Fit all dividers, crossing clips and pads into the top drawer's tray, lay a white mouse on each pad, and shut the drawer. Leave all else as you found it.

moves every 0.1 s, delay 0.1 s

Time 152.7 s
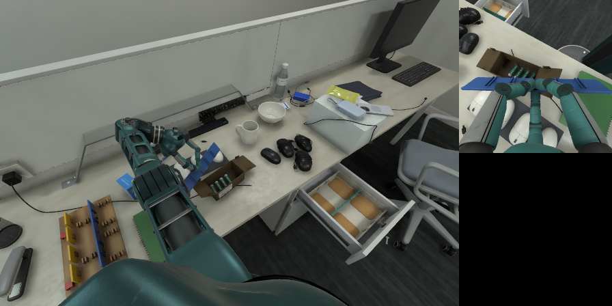C549 R476638355559574469427534441002t500492651i506503652m489506653e464594307 E541549

R566498513499515501500
R567497510499515501500
R566495506499515502500
R567494503499515502500
R567495498499515503500
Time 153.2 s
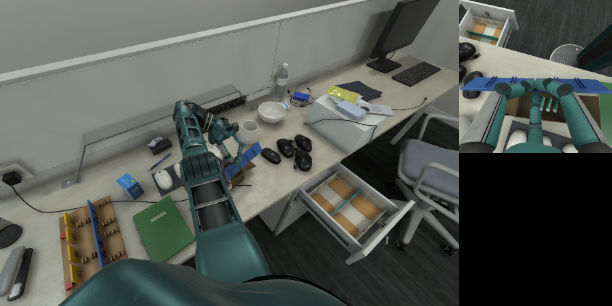C549 R512636359545575452412530464002t500492651i506503652m489506653e487594317 E541549

R567496494499514503500
R567500489499515503500
R566503485500515503500
R564507482502516503500
R561513478504517502500
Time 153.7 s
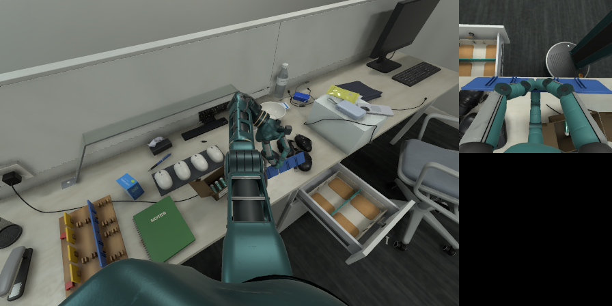C549 R547637353524578442403524491002t500492651i506503652m489506653e512595319 E541549

R559519475507518501500
R556524473510519500500
R551530471514520498500
R547535469517521495500
R541538467519522493500
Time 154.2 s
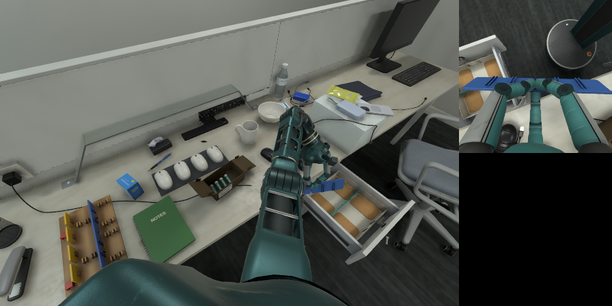C549 R573650340507588452406522527001t500492651i506503652m489506653e530603312 E541549

R536539466520523492500
R529539465521523491500
R524538464521523491500
R518536461521523491500
R513534458521524491500
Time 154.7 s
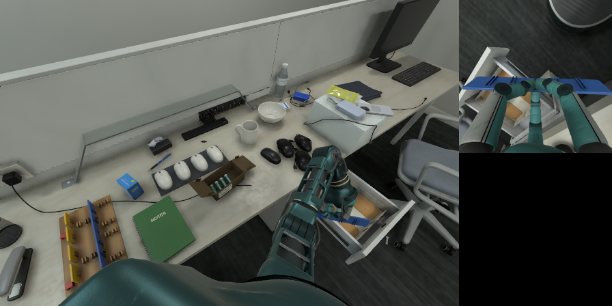C549 R591673320509599490435513575001t500492651i506503652m489506653e538629285 E541549

R508531455520525491500
R504528455519525492500
R500521462515520494500
R498513472510515496500
R498506486505508498500
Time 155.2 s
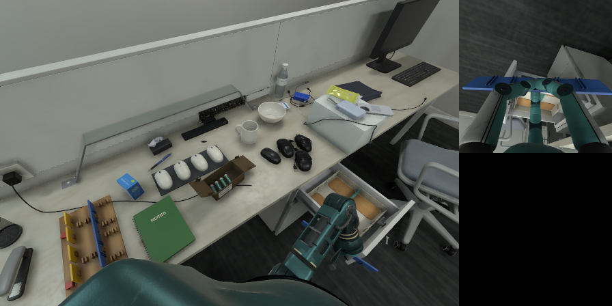C549 R593685301522597514468493594001t500492651i506503651m489506653e531642265 E541549

hold
hold
hold
hold
B506500500
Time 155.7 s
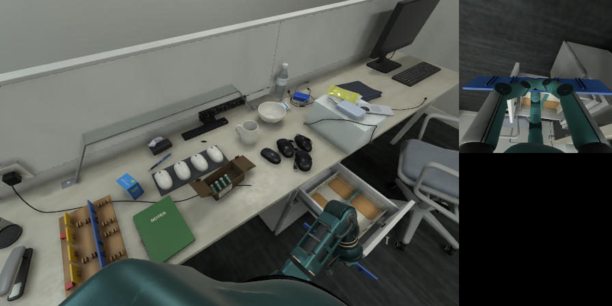C549 R593686299523596516472491596001t500492651i506503651m489506653e529643261 E541549

B516500500
B527500500
B537500500
R502502501 B547500500
B555500500
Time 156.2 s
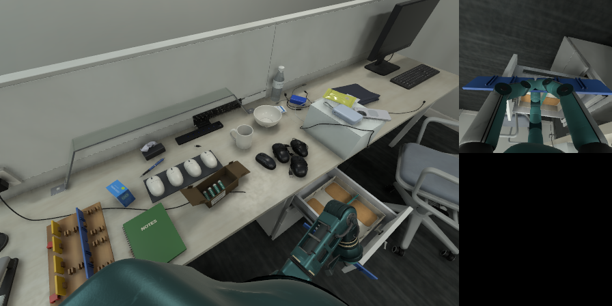C549 R593686299524596516472491596001t500492651i506503651m489506653e527644259 E541549

B560500500
B564500500
B566500501
B567500501
B565500500
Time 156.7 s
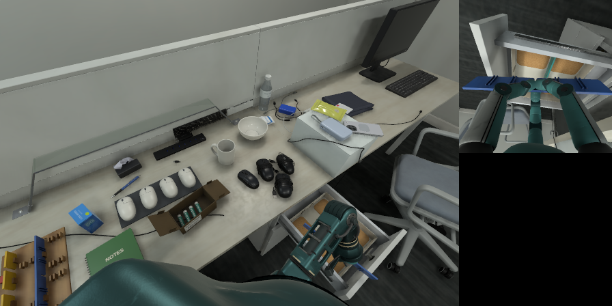C549 R593687298523596516472491596001t500492651i506503651m489506653e526643258 E541549

B561500500
B555500500
B547500500
B538500500
B528500500
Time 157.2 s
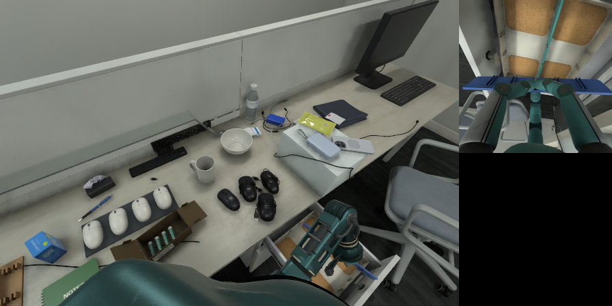C549 R593687298523596516472491596001t500492651i506503651m489506653e528643260 E541549

B518500500
R499498499501500500500
hold
hold
hold
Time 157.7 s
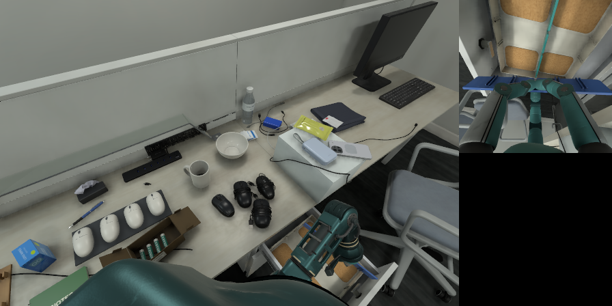C549 R593686299523596517472490595001t500492651i506503651m489506653e529643261 E541549

hold
R500502501
R499507503499503501500
R497515506499507503500
R496523509499511504500
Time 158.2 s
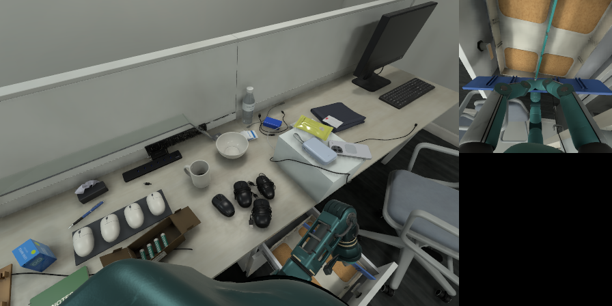C549 R593690300522596515477491597001t500492651i506503651m489506653e530643263 E541549

R495529509498513506500
R498526507495510509500
R501520503492504512500
R501517501493501510500
R500517500495500507500
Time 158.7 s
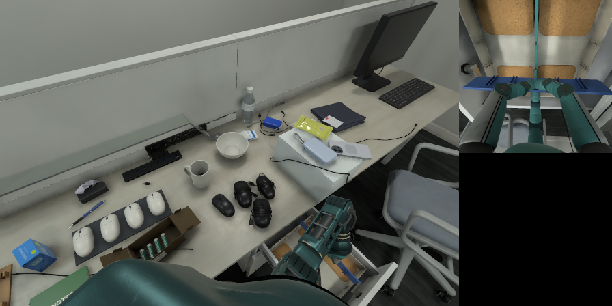C549 R591703302508600502491498600001t500492651i506503651m489506653e539636272 E541549

R500515499497500504500
R500511500
R499506500
R499502500
hold
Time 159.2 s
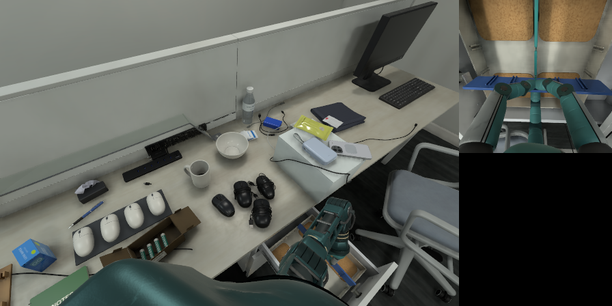C549 R591708302504600500491501600001t500492651i506503651m489506653e542633275 E541549

hold
R500499500503500499500
R500498499504501498500
R500501499503501498500
R500505500
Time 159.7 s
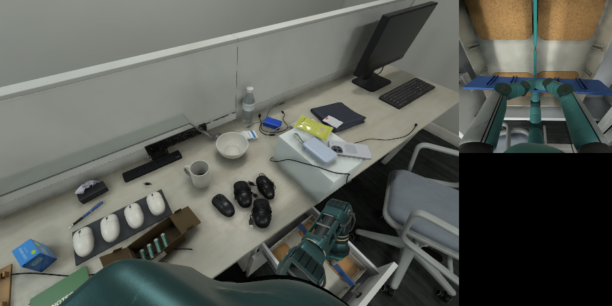C549 R591708302506600503492497600001t500492651i506503651m489506653e541635273 E541549

R501506499
R501505499
R501503500
R501502500
hold
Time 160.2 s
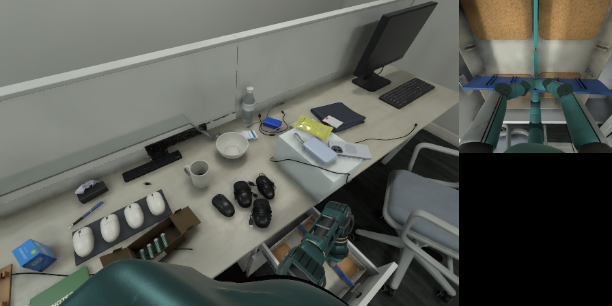C549 R591710302506600504492497600001t500492651i506503651m489506653e541635273 E541549

R499501499
R499502499
R500504499
R501505500499500500500
R501504500498500499500
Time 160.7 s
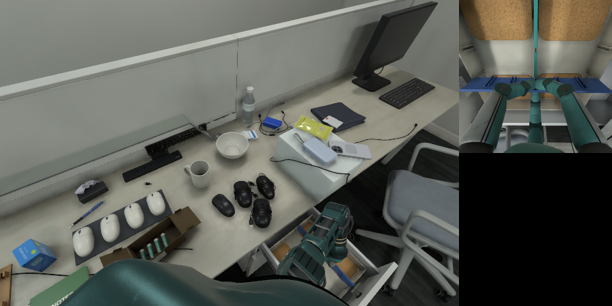C549 R591712302506600504492497600001t500493651i506503651m489506653e541635273 E541549

R501503500
R501502500499501499500
R500501499499500499500
R499501498
R499502499499500500500
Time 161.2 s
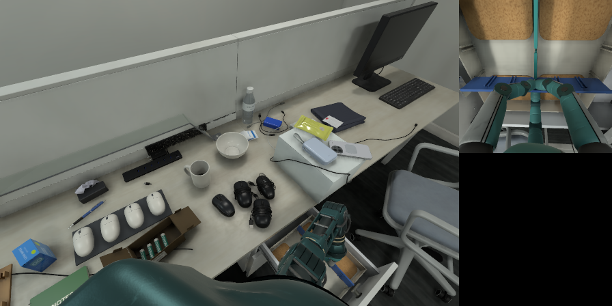C549 R591713302508600502492499600001t500493651i506503651m490506653e542634274 E541549

hold
R500502500499500499500
R500503500498500499500
hold
hold
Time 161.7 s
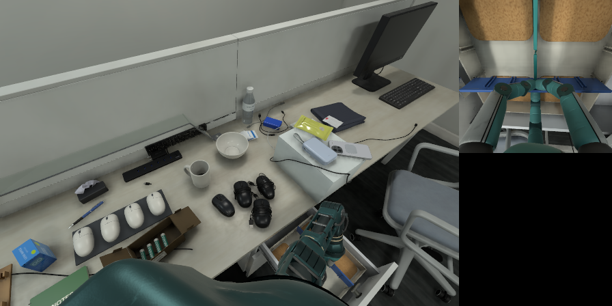C549 R591714302509600499492502600001t500493651i506503651m490506653e542633276 E541549

hold
R499499499501500499500
R499498499
R498497499501500498500
R498497500
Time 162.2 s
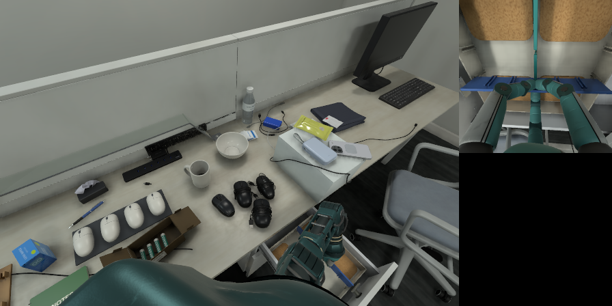C549 R591713302511599500492500600001t500492651i506503651m490506653e540634274 E541549

R499499500501500500500
hold
R499501499501500501500
hold
R501501500501500500500
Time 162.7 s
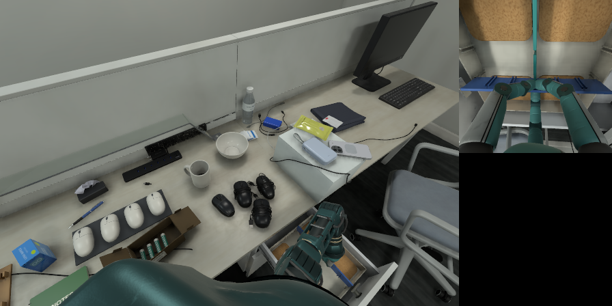C549 R590713302511599502492499600001t500492651i506503651m490506653e539635273 E541549

R502501501501499500500
R501501500501499501500
R500501499501500501500
R500502499501501501500
R500502500502501501500
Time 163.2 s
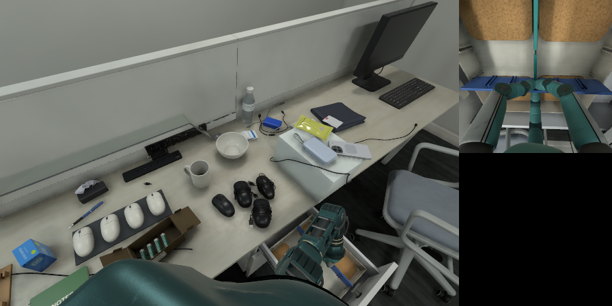C549 R591714302510599504492497600001t500492651i506503651m490506653e540635273 E541549

R500501500
hold
hold
hold
R500501500
R500502500t500508496m515491491
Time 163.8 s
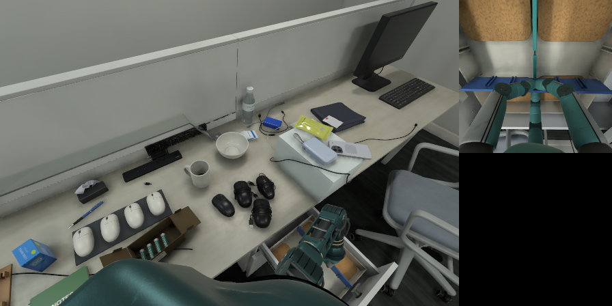C549 R591714302509599505492496600001t500492651i506503651m490506653e540635272 E541549

R500502500t500503498i494496495m510494494
Rt500495500i503502499m501499497
Rt500490501i510506501m495503499
Rt500489502i511506502m494504500
Ri510506502m494504501
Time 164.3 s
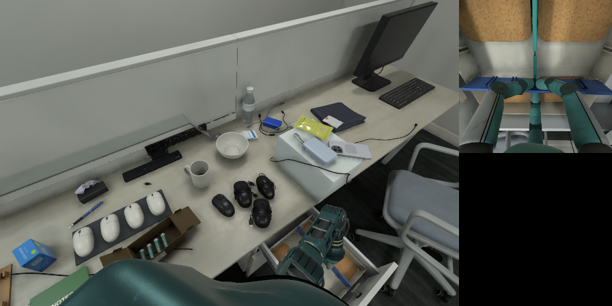C549 R591715302509599505492496600011t500486651i511506651m487507652e540635273 E541549

Rt500497501i504502501m497502501
hold
R500499500
R500496500
R499492499m501500500
R498489498499500502500
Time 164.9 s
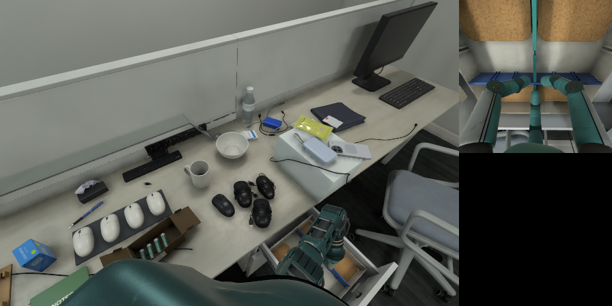C549 R591714302509599505492496600023t500481653i517510653m483510653e539636272 E541549

R496488496497500504500
R495491496497500506500
R494496496497500506500
R496499497498500504500
hold
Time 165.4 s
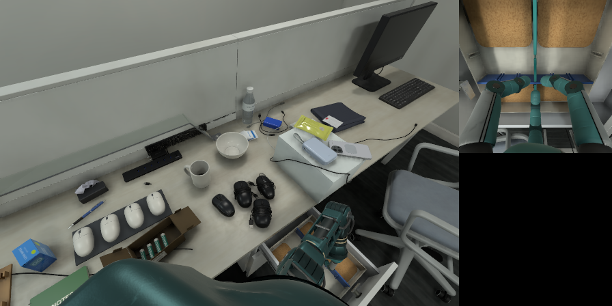C549 R588710300501600501492499600022t500480653i517510653m484509653e541635272 E541549

hold
hold
R500504500
R500509500
R501513501
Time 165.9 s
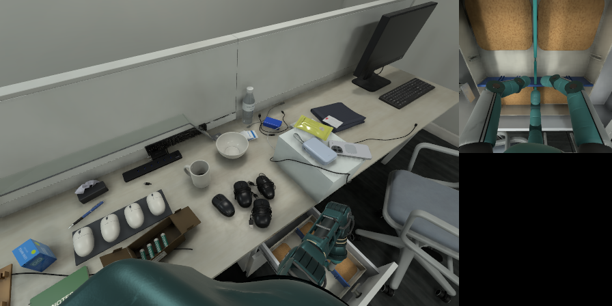C549 R588711299500600500493500600022t500480653i517510653m484509653e541635273 E541549

R501514501
R500510500499500500500
R500505500
hold
R499502500
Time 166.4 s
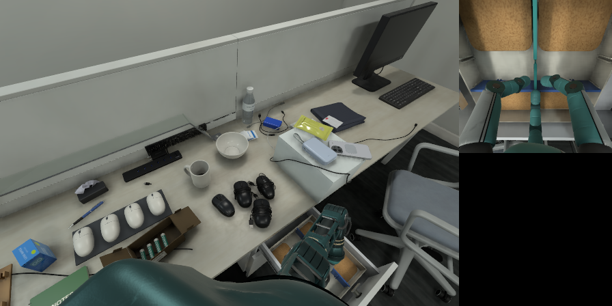C549 R588716300500600500493501600021t500480653i517510653m485509652e544632275 E541549

hold
Rm498501501
R499501499
R499496499
R500490500500499500500
R500483500501498499500
R499479500503498498500
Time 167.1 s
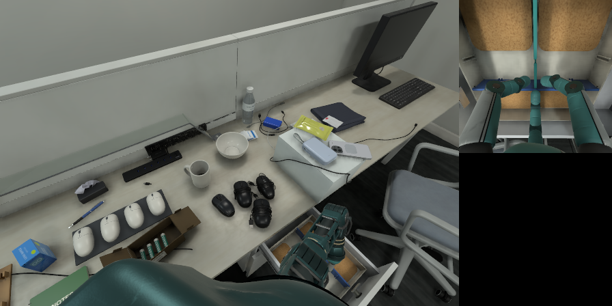C549 R588714300501600500492500600022t500480653i517510653m483510653e542633274 E541549

R499479499504497496500
R499480499504495495500
R499484499504495496500m501500500
R499488499503497497500
R500493499502499498500
